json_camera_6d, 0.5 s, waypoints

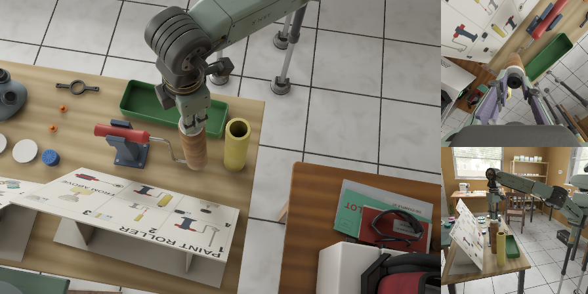R -58 -58 786, 0 34 94, -46 -83 30, 26. Base. Camera 1790, 1 -34 -94
{"arm": {"position": [-0.058, -0.058, 0.786], "rotation": [-0.885, 0.436, -0.161, -0.465, -0.833, 0.299], "gripper": 0.026}, "base": [0.000, 0.000, 0.000]}

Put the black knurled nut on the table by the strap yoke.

{"arm": {"position": [-0.072, -0.075, 0.755], "rotation": [-0.914, 0.380, -0.142, -0.405, -0.861, 0.308], "gripper": 0.014}, "base": [0.000, 0.000, 0.000]}
